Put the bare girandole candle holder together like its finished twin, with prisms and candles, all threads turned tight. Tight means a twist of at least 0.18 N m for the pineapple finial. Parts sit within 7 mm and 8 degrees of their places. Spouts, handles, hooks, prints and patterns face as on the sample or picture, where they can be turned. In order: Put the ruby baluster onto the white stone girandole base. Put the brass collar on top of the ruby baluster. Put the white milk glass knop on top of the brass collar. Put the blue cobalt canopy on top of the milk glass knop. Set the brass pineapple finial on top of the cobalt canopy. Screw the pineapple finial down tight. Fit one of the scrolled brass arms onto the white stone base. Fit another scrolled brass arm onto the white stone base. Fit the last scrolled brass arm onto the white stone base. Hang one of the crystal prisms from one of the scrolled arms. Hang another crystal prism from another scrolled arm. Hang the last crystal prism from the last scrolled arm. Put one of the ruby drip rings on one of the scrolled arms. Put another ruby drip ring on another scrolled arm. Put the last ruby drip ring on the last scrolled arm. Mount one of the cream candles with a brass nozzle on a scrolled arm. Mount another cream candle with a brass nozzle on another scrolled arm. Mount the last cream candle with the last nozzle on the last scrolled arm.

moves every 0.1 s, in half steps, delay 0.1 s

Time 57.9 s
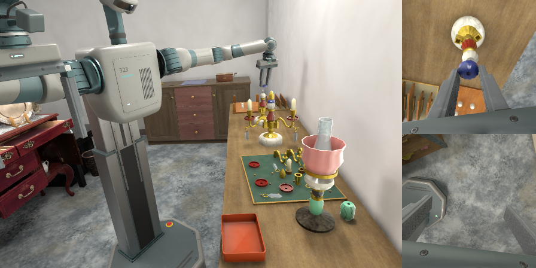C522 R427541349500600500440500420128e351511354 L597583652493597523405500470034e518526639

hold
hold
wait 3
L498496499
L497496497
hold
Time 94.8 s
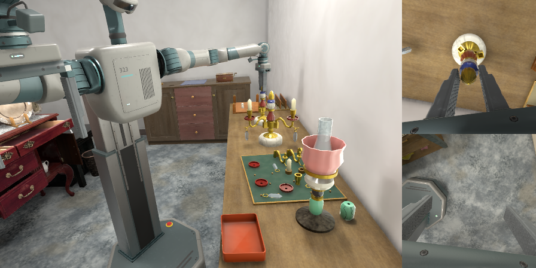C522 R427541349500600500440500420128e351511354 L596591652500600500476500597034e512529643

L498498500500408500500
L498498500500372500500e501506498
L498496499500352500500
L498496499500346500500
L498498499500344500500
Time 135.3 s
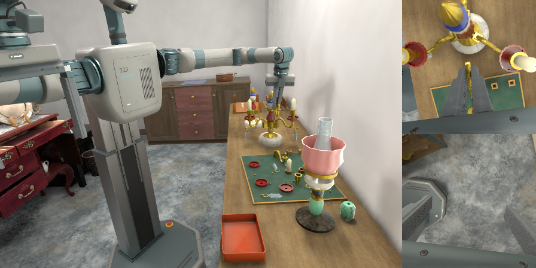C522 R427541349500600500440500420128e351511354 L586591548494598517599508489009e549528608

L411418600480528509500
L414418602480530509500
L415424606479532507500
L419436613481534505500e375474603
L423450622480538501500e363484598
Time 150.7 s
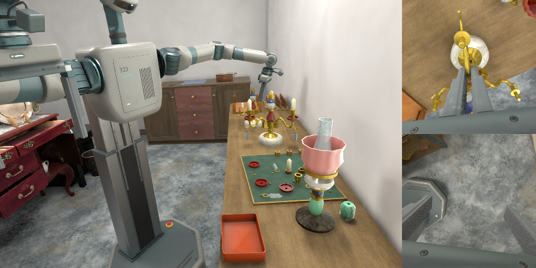C522 R427541349500600500440500420128e351511354 L589605637479597511452500412009e520519638

hold
hold
L498496499
L497496497
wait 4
L496514501499498496500
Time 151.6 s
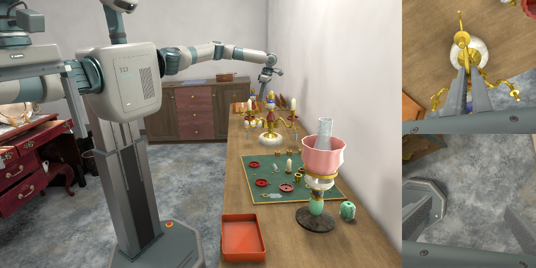C522 R427541349500600500440500420128e351511354 L588605637479597511452500412009e520519638

L496530501499498494500
L496538501
L496536499
L498534499
L498534499
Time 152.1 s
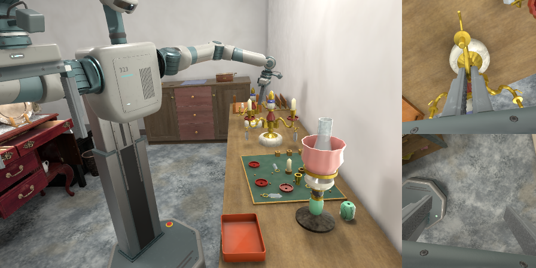C522 R427541349500600500440500420128e351511354 L588610637481598511453500412009e520519638

L498534500
L498530500
L498520500
hold
hold
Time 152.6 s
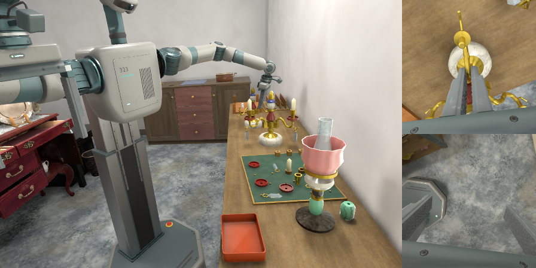C522 R427541349500600500440500420128e351511354 L588616637481598511453500412009e521521637

hold
hold
L498500500500500498512
hold
hold
hold
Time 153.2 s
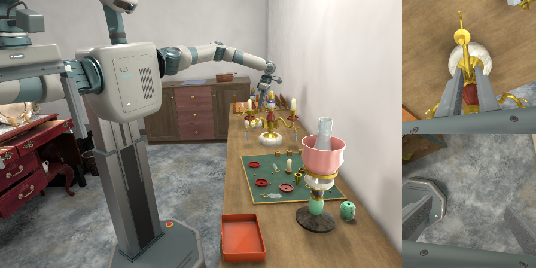C522 R427541349500600500440500420128e351511354 L588617637481598511453501412021e522521637

L498492499
L503472495
L508444492
L508414482
L502396465
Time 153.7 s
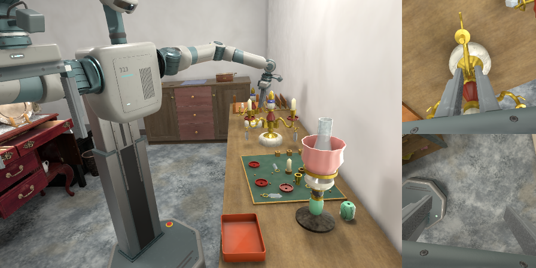C522 R427541349500600500440500420128e351511354 L589613636482598511453501412021e521520637

L489396433e488498511
L478404402e489500507
L470414380
L467418368500500502512
L468422364500500500500
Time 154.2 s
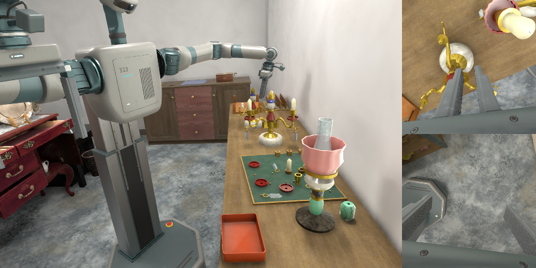C522 R427541349500600500440500420128e351511354 L587594621482598511453501412021e518519639

L468422364
L470422363
L470420363500500500500
L473418365500498500500
L473418367501498498500
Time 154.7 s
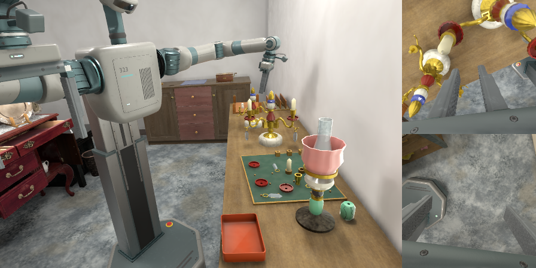C522 R427541349500600500440500420128e351511354 L582580595483598511453502412033e523520636

L475426372501498498500
L477438376501498498500
Re502502500 L481460375501498496500e567504436
L488486367501498496500e570506425
L496516361502498493500e573508420
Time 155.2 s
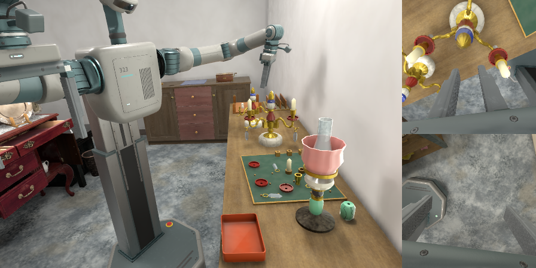C522 R427541349500600500440500420128e351511354 L578568570485598513454504411033e534522626

L504546359502498491500e572514416
L509566362502496491500e567518413
L512578365500496490500
L512582367499496488500
L511582368499496486500
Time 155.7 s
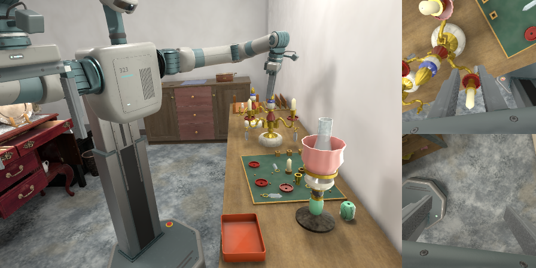C522 R427541349500600500440500420128e351511353 L580577544490598514456508411033e547524611

L508580364499496486500
L505578363498496484500
L503576361498496482500
L500576360497496478500
L496574359496494476500
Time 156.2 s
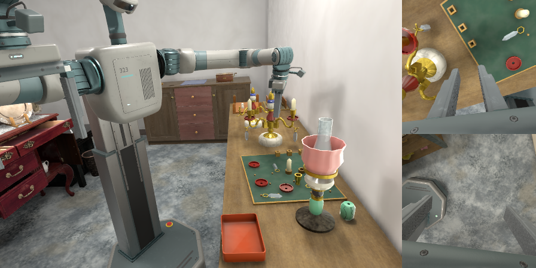C522 R427541348500600500440500420128e351511354 L582593517499599514460513409033e557531591

L492574360495494472500
L486574361493494471500e523544383
L482574362490494469500e515548387
L475574364487494466500e509548388
L467574366485494463500
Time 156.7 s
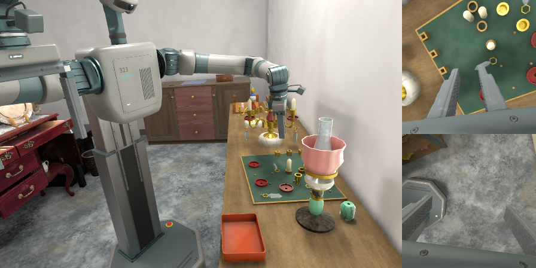C522 R427541348500600500440500420128e351511354 L581608490517598512466517407033e563539570

L457572368484494459500
L447568371481494457500
L436566376478496454500
L428562384476496452500e473576389
L418558393473498451500
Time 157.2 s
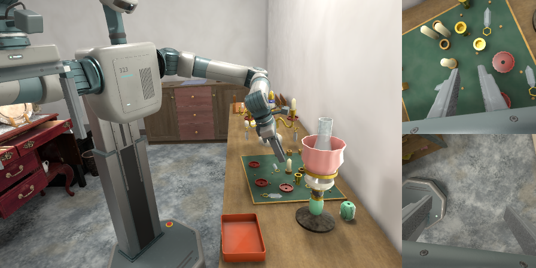C522 R427541348500600500440500420128e351511354 L572622465542590503475515404033e562551548

L412552402471498451500
L409548413472498453500
L407542422471498456500e438586400
L414534437473500459500e441574412
L428526452477500466500
